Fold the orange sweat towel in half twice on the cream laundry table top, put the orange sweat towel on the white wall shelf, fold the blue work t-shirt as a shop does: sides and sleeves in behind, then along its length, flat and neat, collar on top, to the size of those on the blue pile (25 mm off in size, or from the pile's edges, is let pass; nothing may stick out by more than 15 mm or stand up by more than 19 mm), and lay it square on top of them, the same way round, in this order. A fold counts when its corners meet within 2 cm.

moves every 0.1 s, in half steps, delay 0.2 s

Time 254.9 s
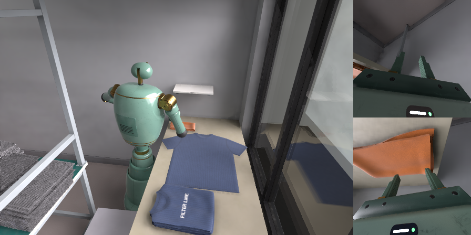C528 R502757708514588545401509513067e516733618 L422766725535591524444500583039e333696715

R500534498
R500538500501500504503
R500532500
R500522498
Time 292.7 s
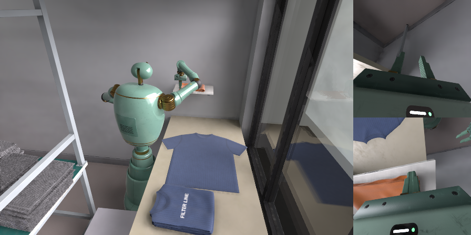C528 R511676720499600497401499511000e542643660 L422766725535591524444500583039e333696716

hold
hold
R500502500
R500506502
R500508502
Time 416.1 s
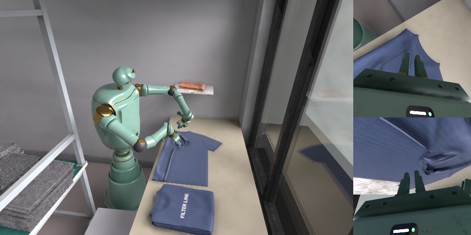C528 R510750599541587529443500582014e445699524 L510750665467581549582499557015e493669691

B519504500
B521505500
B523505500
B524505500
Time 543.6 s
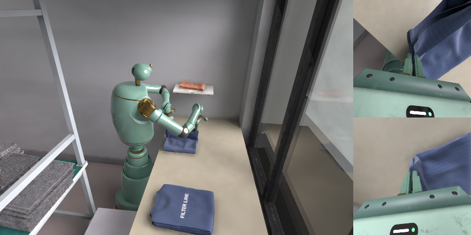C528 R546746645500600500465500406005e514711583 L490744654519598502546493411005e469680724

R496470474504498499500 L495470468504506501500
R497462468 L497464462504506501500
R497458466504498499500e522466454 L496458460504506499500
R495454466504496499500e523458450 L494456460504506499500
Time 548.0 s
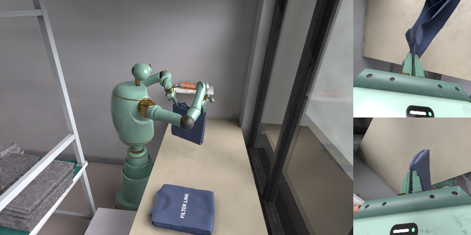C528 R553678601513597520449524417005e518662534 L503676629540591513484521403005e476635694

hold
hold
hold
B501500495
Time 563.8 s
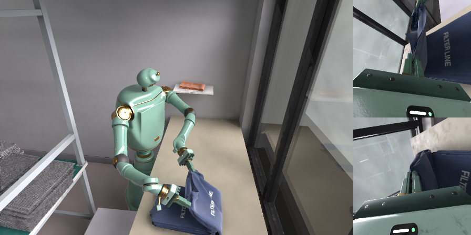C528 R518721426588545483455589508004e420704488 L525720484538532413448585509005e527681597

R471520506502494498500 L473520506500500498500
R470520504502496498500 L474522504
R472520504502496500500 L474522504499500496500
R475518506502496500500 L475520506
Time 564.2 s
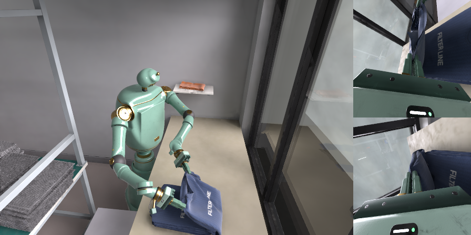C528 R512726428588545487456589507004e415706490 L520724485538531413449586509005e524685597

R479514505502496500500 L479516505
R482512505 L484512504
R488508502500498500500 L490506501
L494502501
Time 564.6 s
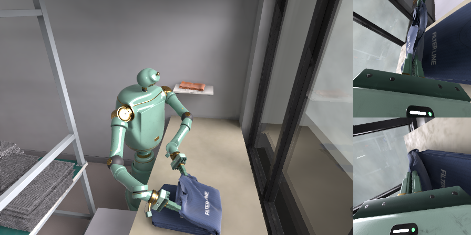C528 R507730428589545490455589507004e412707490 L515728485539531413450586508005e522688596

L496500503
L498500502
hold
hold
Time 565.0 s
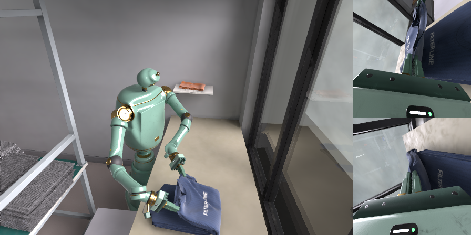C528 R506731428589545491455589507004e412707490 L514729486539531413450586508005e521688596

hold
R498500502 L498498500498500498500
hold
R500500500 L500498502500500500500
L500498502
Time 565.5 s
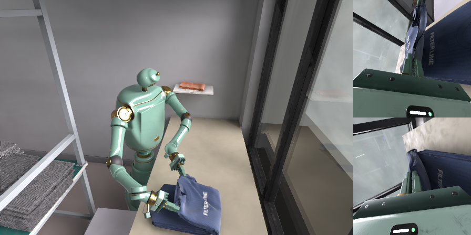C528 R506731429589545491455589507004e412708491 L514729485539530413451587508005e521689596

hold
hold
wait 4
R496500503 L496500503
R492502503 L492504503
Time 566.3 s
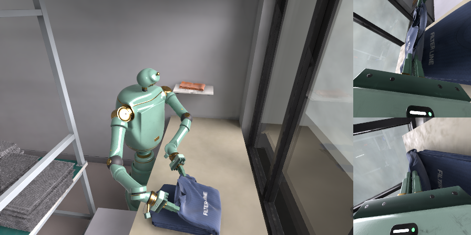C528 R506731428589545491455589507004e412707490 L514729485539530413451587508005e521689596

R488504504 L488506504
R486508504 L486508502498502498500
R482512505500498500500 L482510503
R480512505 L480514505
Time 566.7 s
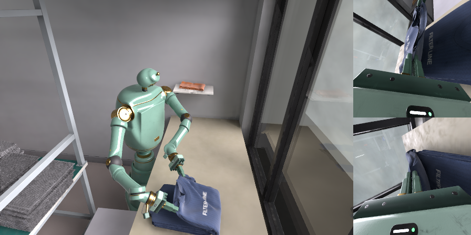C528 R504732429589545491455589507004e410708491 L512731486538530413451587508005e520690596

R480512503 L480514505500502500500
R480512503 L480514505500504498500
R480514505502500500500 L482514505
R480514505 L482516505
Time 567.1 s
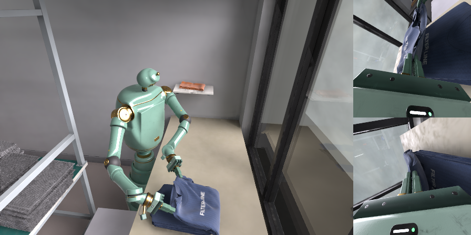C528 R500735430589545491455589507004e407710492 L508734487537529412452587508005e518692596

R482512503 L480516505498502500500
R482514505 L480514505498502498500
R482514505 L482514505
R482514503 L482516505500502498500
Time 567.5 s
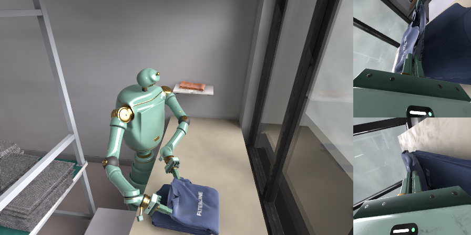C528 R496739430589545492455589508004e405711494 L504737487536528411452587508005e516695596

R482514503500498500500 L482516505
R482516505502498500500 L482518505500502500500
R484516504 L484518504498502500500
R484516504 L484516502
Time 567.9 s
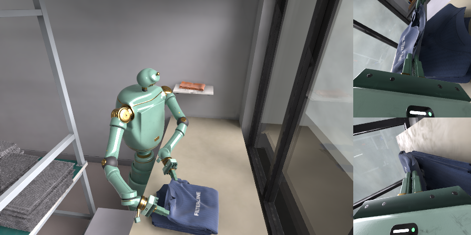C528 R492742431589545493455589508004e403712495 L500741488536528411453588508005e514698596

R484518504500498500500 L482518503500502498500
R484516504 L482518505
R486514502 L486516504
R488512502 L490514503500502500500
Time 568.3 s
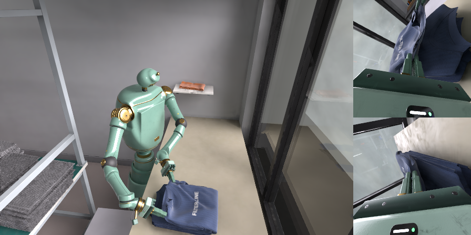C528 R489746432589545494455589508004e401713496 L497745489535527410453588508005e511700596

R490510503502498500500 L490510503
R494506503 L492506503
R496502501
R498500500
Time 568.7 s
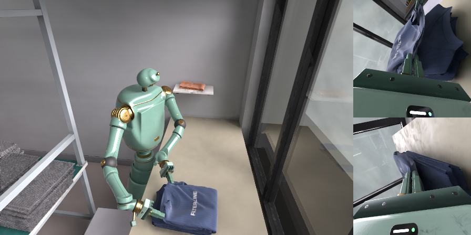C528 R487749432589545495455589508004e401714497 L495748489534527410453588508005e509702596

L500500500
hold
hold
hold
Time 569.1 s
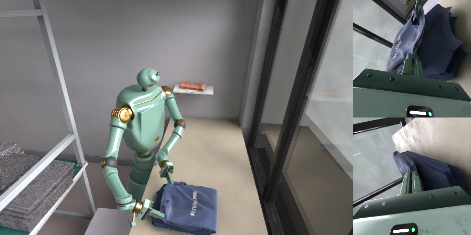C528 R486749432589545495455589508004e401714497 L495748489534527410453588509005e509702596

hold
hold
L500500502
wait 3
R498500502
R496502503 L498502502e497510505
R494502501 L496504503e493516507
R494502501 L494504503e493514507
R492504503 L494506503
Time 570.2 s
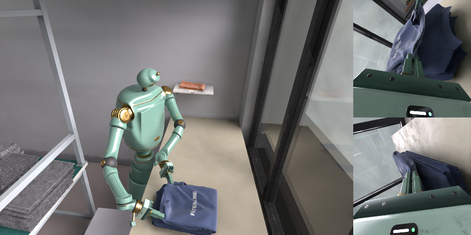C528 R486749432589545495455589508004e401714497 L495749489534527410453588509005e508704597

R490508503 L494508503
R492508503 L492508503
R492508503 L492508503
R492508503 L494508503
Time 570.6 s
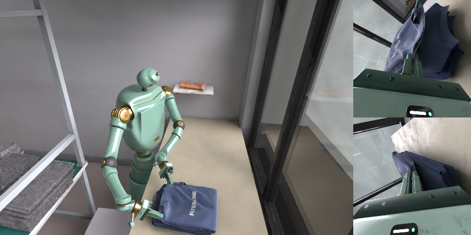C528 R484751433589545495455589508004e400715498 L494750490534527410453588508005e507705597

R492508501 L495508505
R494508501 L495510505
R494508503 L494510503
R494508503 L494508501
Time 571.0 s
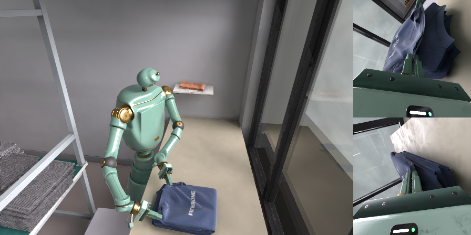C528 R483753433589545495455589508004e400715498 L492752490534527410453588508005e505706597

R494508503 L496508503
R496506503 L498506502
R498504500 L498506502500500500500
hold
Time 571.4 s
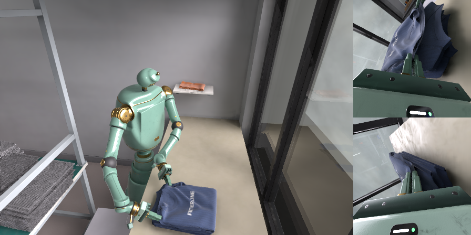C528 R482755433589545495455589508004e400716499 L492754490534526410454588508005e504707597

hold
hold
R500496500500500500510 L500498500502500500510
R502494500 L502496500
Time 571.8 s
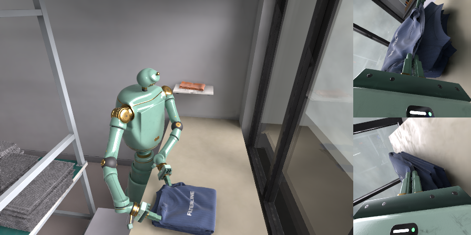C528 R482755433589545495455589508004e400716499 L492754490534526410454588508005e504707597

L502498500
R502496500500500500507 L504498499500500500507
R502494500 L504496499
R502494500 L504498499
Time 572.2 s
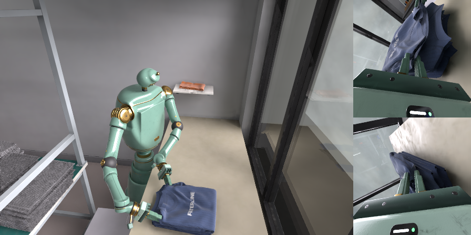C528 R482754433589545495455589508021e400716499 L492753490534526410454589508021e504707597

R502496500
hold
hold
hold
hold
